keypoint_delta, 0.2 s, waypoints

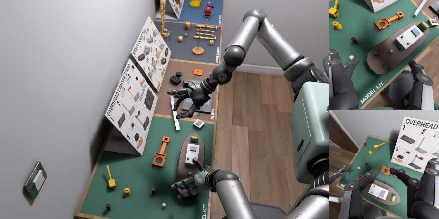R 64 862 828, -69 70 -18, -26 0 97, 24, tips 0 -22 144, 23 99 132, 0 20 146, -23 102 129. L 130 1049 638, -35 77 53, 79 -6 61, 118, tips 0 69 145, 23 -102 130, 0 -67 147, -23 -103 129. Base. Camera 1188, 1 72 70, 100 -1 0

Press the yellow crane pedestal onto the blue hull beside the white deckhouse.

R500500500499500505501500496t500500500i500503497m500500500r500499501 L461489506464505486507496492t500490500i500499499m500511500r500501500 B500500500
